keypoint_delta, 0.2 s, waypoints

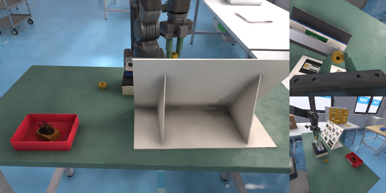R 112 335 741, 0 100 0, 87 0 49, 32. Base. Camera 485, 1 58 81, 100 -1 0

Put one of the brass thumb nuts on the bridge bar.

R499500500504501525497501473 B500500500
